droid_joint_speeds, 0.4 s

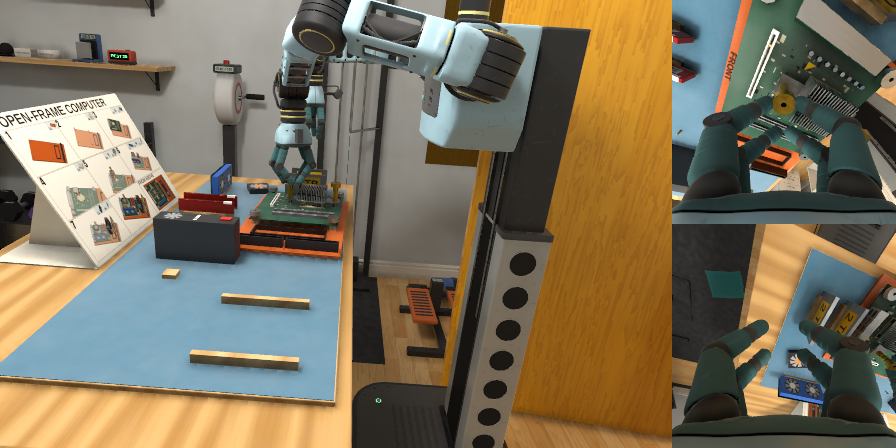R joints 109 79 -109 120 -87 87 111, 399 -322 168, 0 1 -100, -34 94 1, 30, tips 19 -23 131, 19 23 131, -19 23 131, -19 -23 131. L joints 105 -2 -118 85 111 -69 104, 413 -50 100, -4 8 -100, -90 -44 0, 19, tips 19 17 130, 19 -18 130, -19 -9 128, -19 8 128. Torso joints 748. Base. Camera 289 1030 396, 1 -94 -35, -100 -4 6

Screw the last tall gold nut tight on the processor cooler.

[0.00, 0.00, 0.00, 0.00, 0.00, 0.00, 0.00, 0.73, 0.000, 0.000, 0.000, 0.000, 0.000, 0.000, 0.000, 0.000, 0.000, 0.000, 0.000, 0.000, -0.08, 0.04, 0.09, 0.01, -0.29, -0.01, -2.11, 0.97, 0.000, 0.000, 0.000, 0.000, 0.000, 0.000, 0.000, 0.000, 0.000, 0.000, 0.000, 0.000, 0.000, 0.000, 0.000, 0.000]
